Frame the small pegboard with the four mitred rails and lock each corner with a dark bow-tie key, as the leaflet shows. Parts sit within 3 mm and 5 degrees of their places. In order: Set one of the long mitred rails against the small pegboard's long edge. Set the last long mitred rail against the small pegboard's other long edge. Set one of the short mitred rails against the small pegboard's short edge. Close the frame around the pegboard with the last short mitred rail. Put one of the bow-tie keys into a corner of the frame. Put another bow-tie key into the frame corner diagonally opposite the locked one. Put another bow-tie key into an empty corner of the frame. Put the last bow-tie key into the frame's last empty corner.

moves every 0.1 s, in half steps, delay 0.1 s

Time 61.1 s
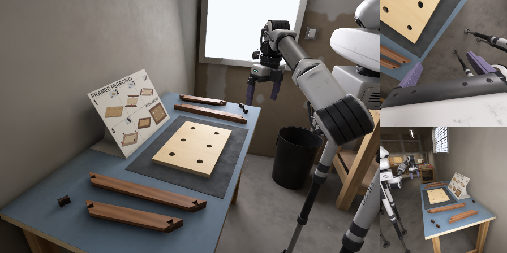C528 R567577444498600501586501552110e584552362

hold
B501503500
B502509500
B504518500
B507526500
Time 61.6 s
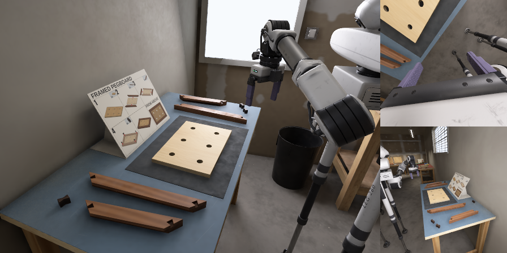C528 R566577442498600501586501552110e583552361

B509532500
B510535500
B509536500
B509535500
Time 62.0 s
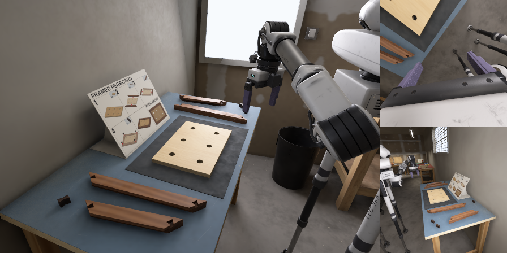C528 R561577429498600501586501552110e578552348

B508531500
B507524500
B504517500
B502508500
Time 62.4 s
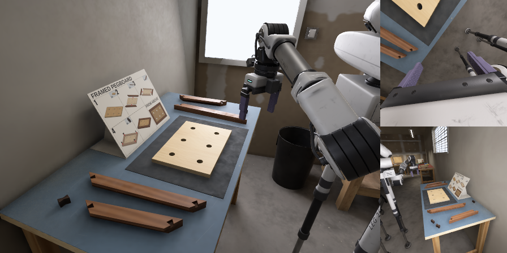C528 R556577416499600502586500552110e573552335

hold
hold
hold
hold
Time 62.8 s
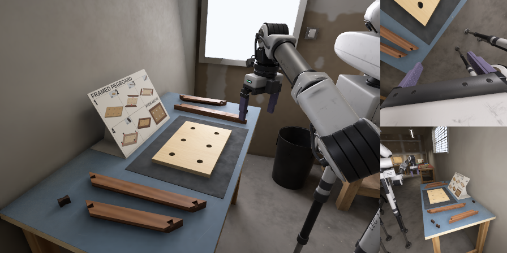C528 R555577416498600501586501552110e572552333

hold
hold
hold
R492502503502496501500
R472508510507490504500
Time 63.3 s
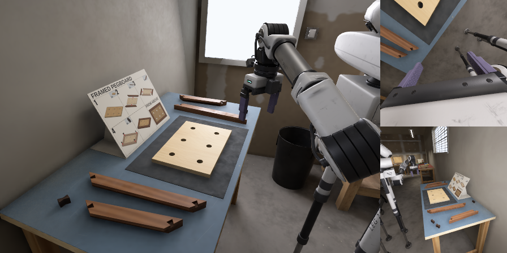C528 R556577416498600501586501552110e572552333

R446514517514484507500
R421520522519476512500
R396526522523468517500
R372532521526464520500
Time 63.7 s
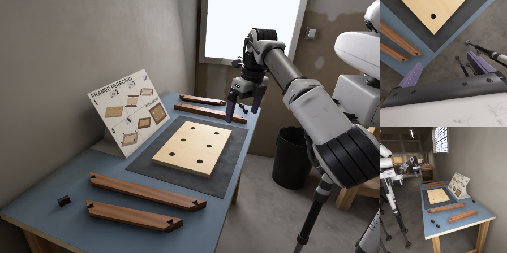C528 R542580419491599512577500564110e571554333

R351540512526460523500
R336546502527458526500
R328554489527458530500e491540491
R327562477525458534500e494542490
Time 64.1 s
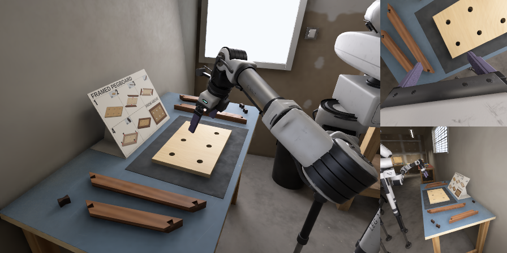C528 R509589421470592525555496583110e568562332

R333568465520462535500e494544490
R347572456515470535500e493548492
R367574453511476535500e495544493
R388576455507482533500e497542494
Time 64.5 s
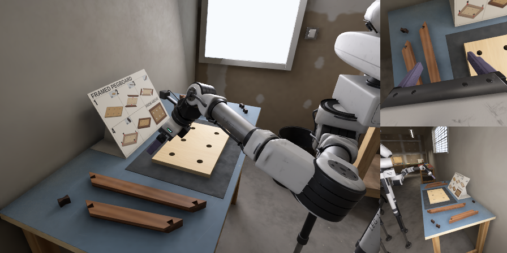C528 R475605413443578525534494594110e566571330

R409574459505488530500e498536495
R430570466502494526500e496534498
R449562473501498521500e500530496
R465552480499502515500e498524499
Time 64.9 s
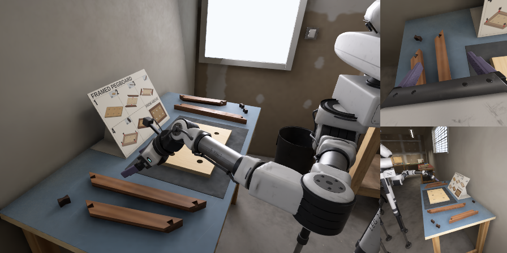C528 R457620406427564523528498596110e565579330

R477538488499502511500e498520499
R488524494499500506500e497514501
hold
R501502498
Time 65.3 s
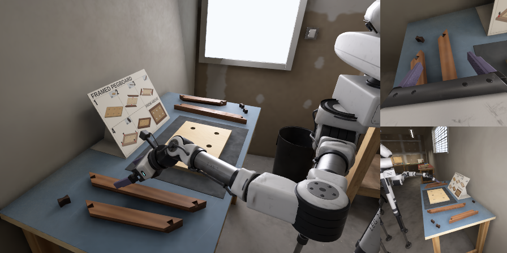C528 R453628403423559523528500596110e564583330

hold
hold
R496510503500500500460
R495524506500502500460
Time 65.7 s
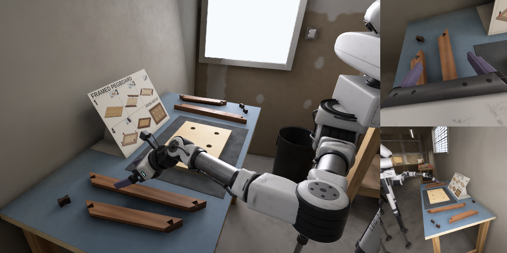C528 R453628403423559523528500596110e564583329

R492540507502502501460
R490550506503500499500
R490548506501500498460
R493540505500500500471e492526507
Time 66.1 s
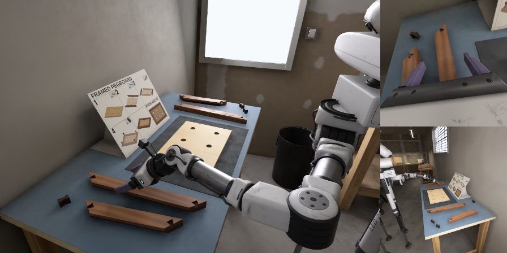C528 R451636405423559524529499596087e563589330

R496528503e495518504
R497518501e500510500
R498510499
hold
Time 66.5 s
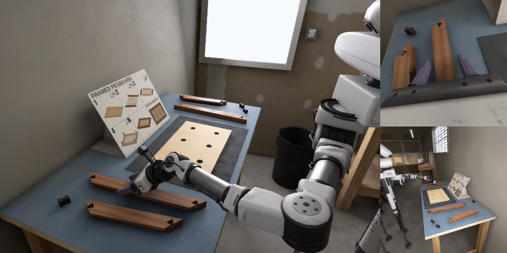C528 R450642405423559524529499596065e561594331

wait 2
R500500500500500500460
R500500500500500500460
R500498500500500500460
hold
R500500500
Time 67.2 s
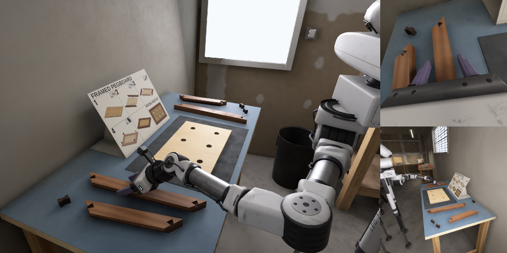C528 R450642405423559524529499596061e561594331

R500500500500500500460
R500500500500500500490
R500500500500500500490
R500498500500500500490
R500486500
R504466502
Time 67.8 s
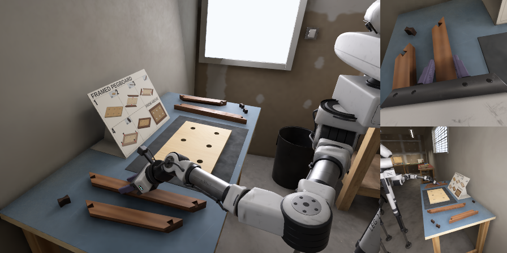C528 R450642405423559524529499596044e561594331

R514444512500502500500
R529430522500506500500
R551434540501514498500e516444490
R571448558501524498500e523450487
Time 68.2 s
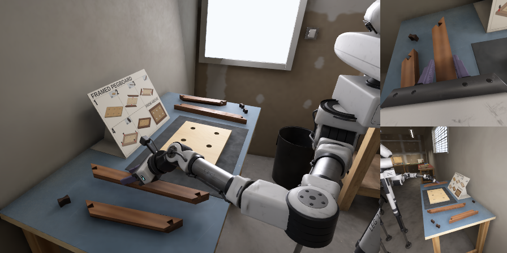C528 R453631407423559525531499595044e562587330

R581468565500530500500e525462486
R583484566500534500500e524468488
R579494564500538500500e521472491
R575498560500538500500e516468495
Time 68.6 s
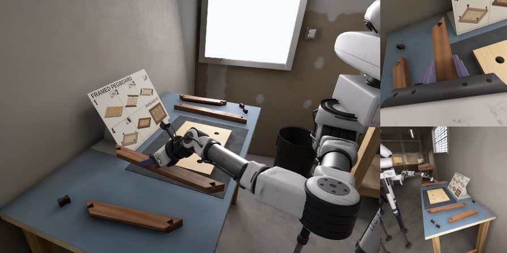C528 R470624420430559541550499587044e567579328

R572502556501538498500
R569502554501538498500
R566500550500538500500
R565500548498538499500
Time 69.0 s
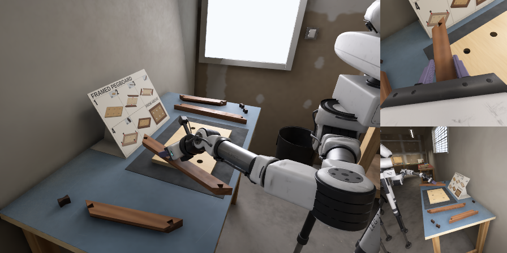C528 R485623433444558559572499569044e570572327

R564500547498536499500
R563502549500536500500
R562502546500538500500
R563500544500538500500
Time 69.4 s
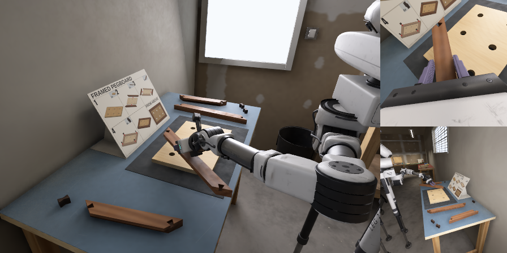C528 R499624444462559572588499547044e570571328

R564500545500538500500
R564500545500536500500
R564500545500536500500
R569502545500538500500
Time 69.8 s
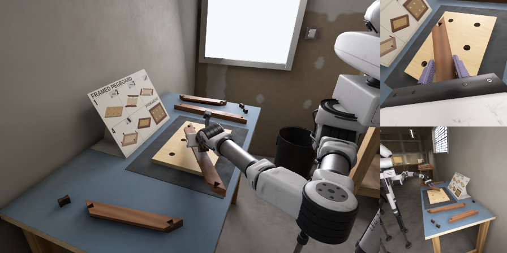C528 R513624453484558580598499520044e566583328

R572502547500538500500
R573500550498536499500
R580502553498536499500
R584506555500536500500
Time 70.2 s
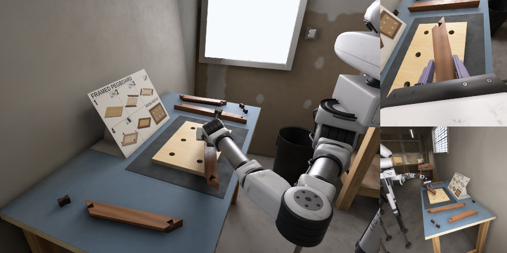C528 R528624464507558581600499492044e559591333

R585510558500532500500
R579516555500526500500
R565526543500518500500
R547530531500512500500
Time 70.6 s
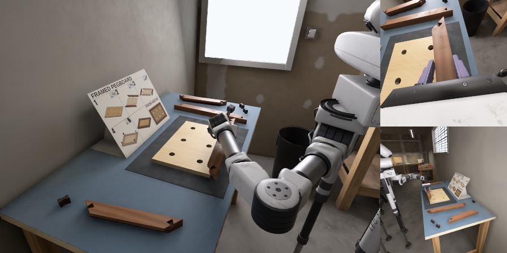C528 R546627476526558577595500469044e548594343

R527530517
R511526506
R502514501
hold
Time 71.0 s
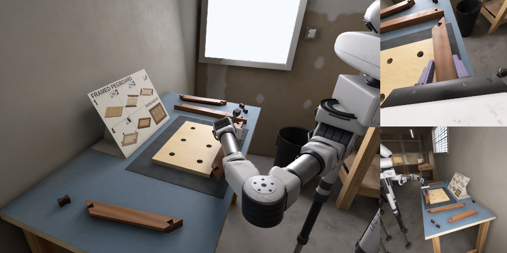C528 R553633481530558576593500463044e545596347

R498498499497500501500
hold
hold
R500510500
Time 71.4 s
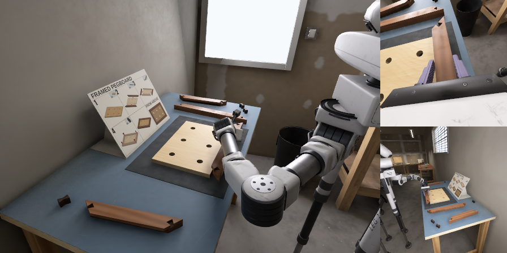C528 R553634481530558575593500463044e545595347

R499520502500502500500
R496524503
R495520502
R496514500
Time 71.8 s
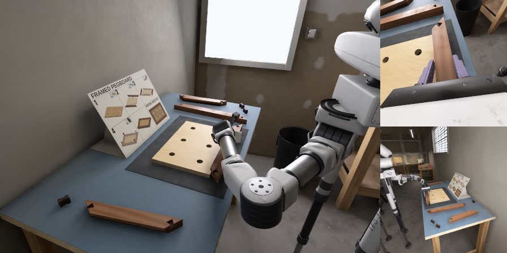C528 R553637481531558575593500463044e545598348

R496510500
R495506502
R496502503
R497500501
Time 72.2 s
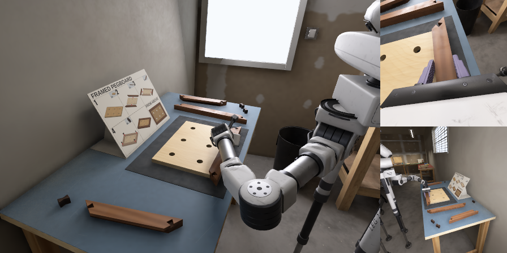C528 R552640482531558575593500463044e544599348

R496500500
R496500500
R497500501
R497502501
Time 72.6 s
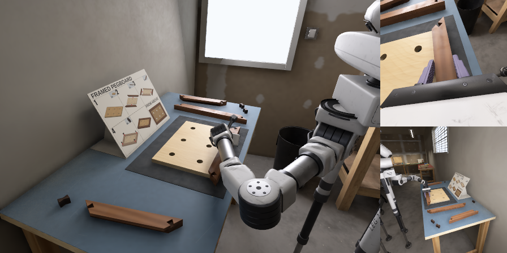C528 R551640482530558576593499463044e544599349

hold
R497502501
hold
hold
R500500500500500500500
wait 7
R500500500500500500521
hold
hold
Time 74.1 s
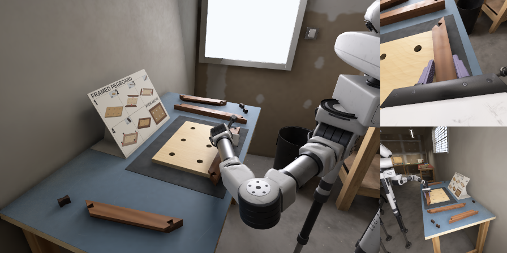C528 R551640482530558575593499463044e544599349

hold
hold
hold
R500496500
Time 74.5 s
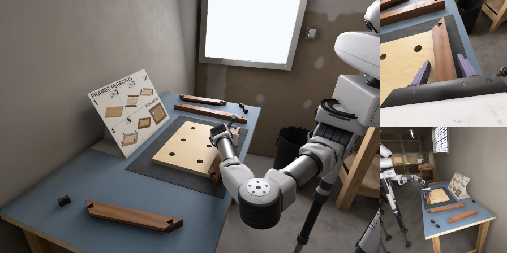C528 R551640482530558575593499463065e544599349

R499486502502502501500
R497470505
R495450518500496500500
R492436532500490500500
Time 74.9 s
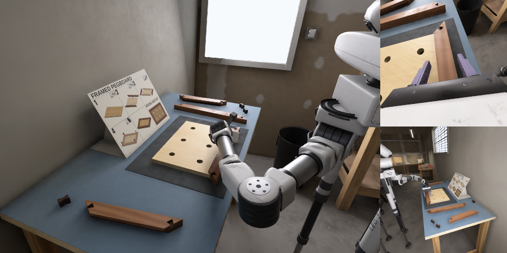C528 R550636483530558576593500463065e544598349

R485440558500482500500
R479454579500472500500
R476472585500466500500
R478486577503466499500e473414578
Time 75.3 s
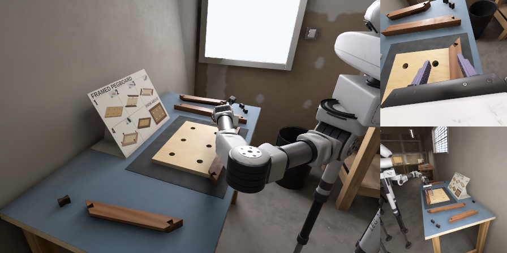C528 R547625496518559579598499479065e537583358

R479494570503466499500e473478569
R478498568500464500500e468530562
R478500563500462500500e468554565
R477498560502462501500
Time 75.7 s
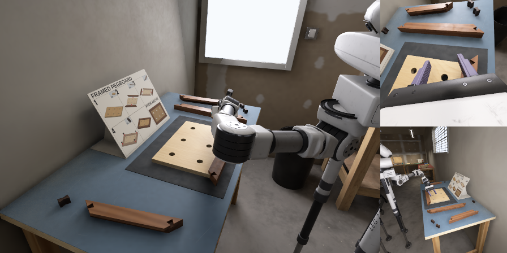C528 R542623511498559581600499504065e530574374

R478500559502462501500
R479500557502462501500
R481502553500462500500
R482500552500462500500e491514590
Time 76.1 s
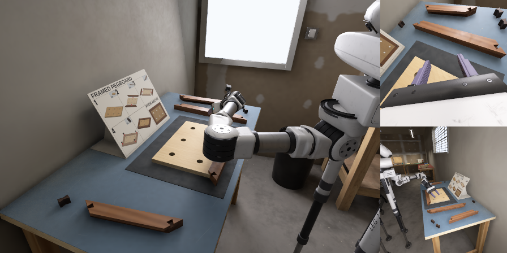C528 R538623524475558578595499531065e525586391

R482500552502464501500e498488594
R482500552502464501500
R481500553500464500500
R483500554500464500500
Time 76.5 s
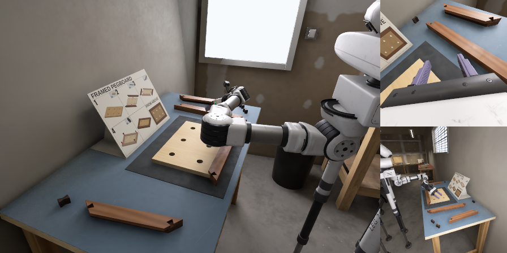C528 R534624535455558568583499556065e524586410

R484500557499464502500
R483500559499464502500
R481500562500464500500
R481500567500464500500
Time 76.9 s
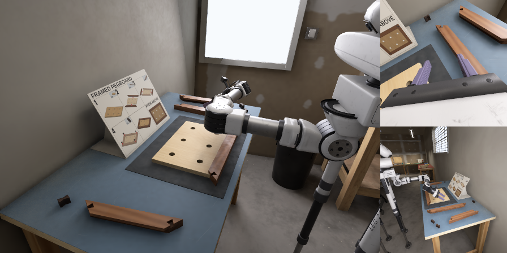C528 R529624548438558553565499576065e528587432

R481502571502466501500
R483504575502470501500
R484506569499478502500
R486508556499484502500
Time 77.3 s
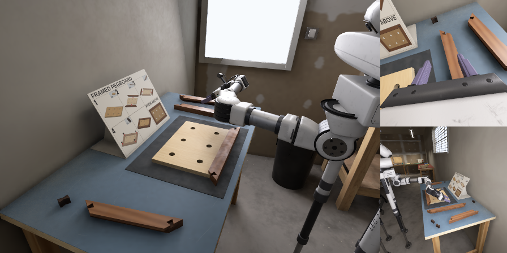C528 R526625561428558538547499588065e539588454

R489512537
R496516521500498500500
R498512508
hold
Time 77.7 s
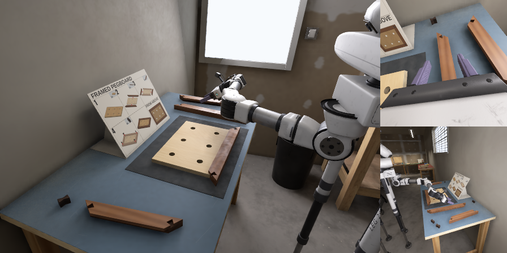C528 R524628570425558532539500592065e546589464

hold
hold
R497510501
R494524503
R491540504
